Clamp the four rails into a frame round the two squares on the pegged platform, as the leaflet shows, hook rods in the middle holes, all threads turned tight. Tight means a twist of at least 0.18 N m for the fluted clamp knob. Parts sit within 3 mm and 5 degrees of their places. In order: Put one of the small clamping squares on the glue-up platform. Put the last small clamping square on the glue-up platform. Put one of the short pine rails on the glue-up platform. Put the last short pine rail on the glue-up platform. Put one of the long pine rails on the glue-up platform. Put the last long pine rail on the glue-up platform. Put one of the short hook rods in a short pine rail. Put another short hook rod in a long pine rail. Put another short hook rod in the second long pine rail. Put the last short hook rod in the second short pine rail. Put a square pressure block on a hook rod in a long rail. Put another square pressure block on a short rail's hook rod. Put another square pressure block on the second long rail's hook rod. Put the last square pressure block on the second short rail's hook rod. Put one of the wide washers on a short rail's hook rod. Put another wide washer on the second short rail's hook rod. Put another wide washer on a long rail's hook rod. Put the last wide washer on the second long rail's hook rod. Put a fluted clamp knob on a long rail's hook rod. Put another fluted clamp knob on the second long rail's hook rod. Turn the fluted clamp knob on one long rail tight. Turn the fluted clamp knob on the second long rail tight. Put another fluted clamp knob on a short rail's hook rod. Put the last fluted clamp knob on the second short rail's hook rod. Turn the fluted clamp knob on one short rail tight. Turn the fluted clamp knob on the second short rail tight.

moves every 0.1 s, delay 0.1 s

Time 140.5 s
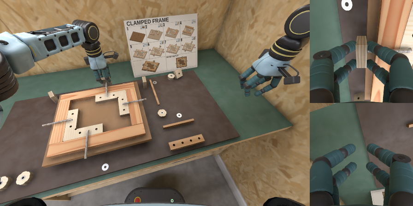C552 R584579330499600500400499499017t519483631i519517632m481516631r481484631e620536263 L437602369500600500525500403012t519514631i519486631m481486631r481515631e413536296 E500552

L501499492
L501499492
L501500492
L501500491
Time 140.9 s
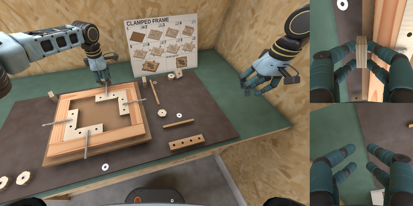C552 R584579330499600500400499499017t519483631i519517632m481516631r481483631e620536263 L437602367500600500525500403012t519514631i519486631m481486631r481515631e411535295 E500552

L501500492500499500500
L501500493
L501500495
hold
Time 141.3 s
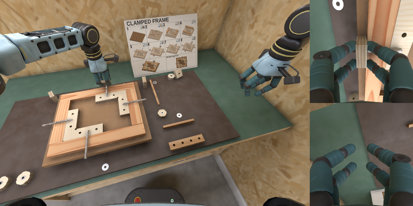C552 R584579330499600500400499499017t519483631i519517632m481516631r481484631e620536263 L438603364500600500526500403012t519514631i519486631m481486631r481515631e409534294 E500552

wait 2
Lt500494498i500510496m500510496r500491496
Lt500499500i500499500m500501500r500501500
Lt500502500i500498500m500498500r500502500
Lt500504500i500496500m500496500r500504500
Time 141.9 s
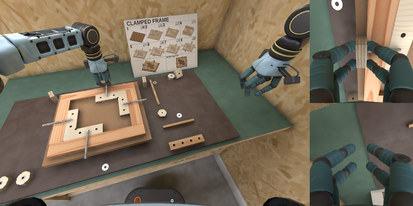C552 R584579330499600500400499499017t519483631i519517632m481516631r481484631e620536263 L438603364500600500526500403015t519515631i519484631m481485631r481516631e409534294 E500552

Lt500508500i500492500m500492500r500508500
Lt500508500m500491499r500507500
Lt500505500i500495500m500494500r500504500
Lm500498500
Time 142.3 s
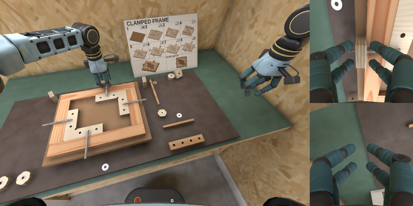C552 R584579330499600500400499499017t519483631i519517632m481516631r481484631e620536263 L438603364500600500526500403029t519523631i519477631m481477631r481523631e409534294 E500552

L499499499
L499497499
L499490498
L498482498500501500500
L492476497500504500500t500498500i500504499m500504499r500497500
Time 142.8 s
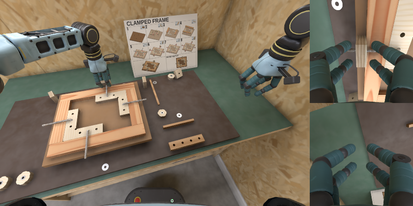C552 R584579330499600500400499499017t519483631i519517632m481516631r481484631e620536263 L438602364500600500526500403031t519524631i519476631m481476631r481523631e409534294 E500552

L483475496500508500500t500494498i500511497m500510497r500491498
L468481494500514500500t500497499i500505499m500505499r500497499
L453491492500521500500t500493498i500510497m500510497r500490497e478498485
L440501490500527500500t500502501i500495501m500496501r500504501e474502483
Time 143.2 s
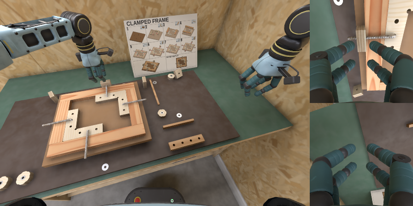C552 R584579330499600500400499499017t519483631i519517632m481516631r481484631e619536263 L433594363500600500518500402021t519520630i519483630m481483630r481518630e405531291 E500552

L433507489500531500500m500495502
L429510489500533500500r500506502
L428512488500533500500i500497501
L428512488500533501500
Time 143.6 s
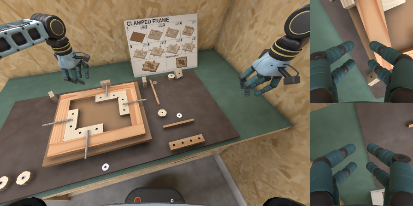C552 R584579330499600500400499499017t519483631i519517632m481516631r481484631e620536263 L410595360501600500482500402025t519521631i519480630m481480631r481520630e395533284 E500552

L428512488500533501500m500499500e487509488
L432511489501532501500
L439510489501529501500
L451508491500523501500
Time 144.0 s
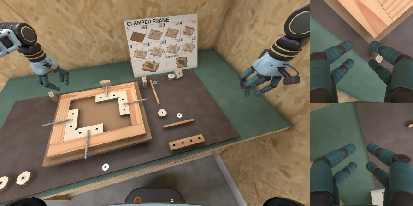C552 R584579330499600500400499499017t519483631i519517632m481516631r481484631e620536263 L388599356501600500449500414027t519521631i519479631m481479631r481521631e389537279 E500552

L466505494500516501500
L480503496500510501500
hold
hold
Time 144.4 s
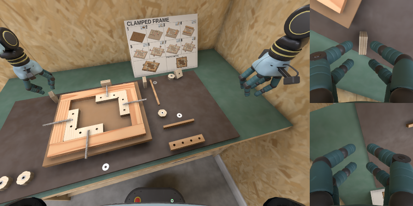C552 R584579330500600500400500499017t519483631i519517632m481516631r481484631e620536263 L371602354501600500427501431027t519521631i519479631m481478631r481521631e388540279 E500552

hold
hold
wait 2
L502499499
hold
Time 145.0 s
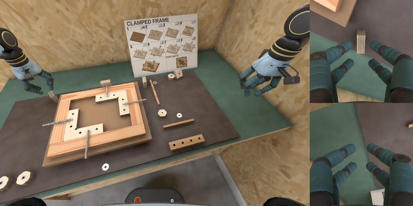C552 R584579330500600500400500499017t519483631i519517632m481516631r481484631e620536263 L370602353500600500426500433027t519521631i519479631m481478631r481521631e388540279 E500552

hold
hold
L500503499
L500508499500501500500
L500517499
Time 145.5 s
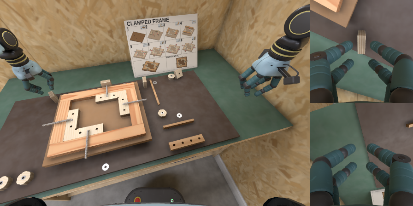C552 R584579330500600500400500499017t519483631i519517632m481516631r481484631e620536263 L370603353500600500426500432027t519521631i519479631m481478631r481521631e388540279 E500552

L500523500
L499526499
L500524499
L500517499
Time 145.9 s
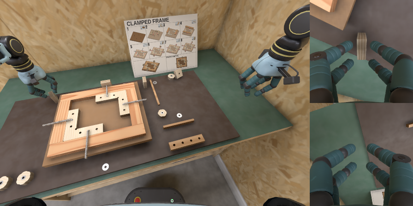C552 R584579330500600500400500499017t519483631i519517632m481516631r481484631e620536263 L370610354500600500426500433027t519521631i519479631m481478631r481521631e389544280 E500552

L500510499
hold
L501501498
hold
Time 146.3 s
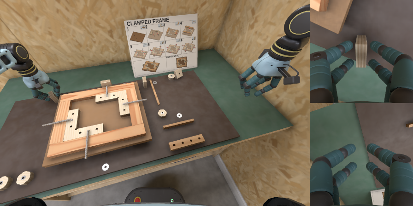C552 R584579330500600500400500499017t519483631i519517632m481516631r481484631e620536263 L370615354500600500426500433027t519521631i519479631m481478631r481521631e389546281 E500552

hold
hold
Lt500496500i500504500m500505500r500496500
hold
Lt500496500i500504500m500505500r500495500
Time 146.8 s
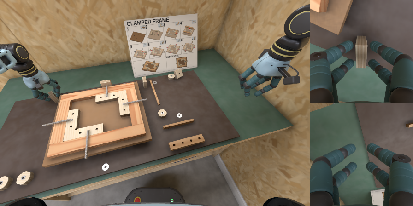C552 R584579330500600500400500499017t519483631i519517632m481516631r481484631e620536263 L370615354500600500426500433024t519520631i519480631m481480631r481520631e389546280 E500552

Lt500496500i500504500m500505500r500496500
Lt500496500i500504500m500505500r500496500
Lt500496500i500504500r500496500
Lt500498499i500504499m500505498r500496499
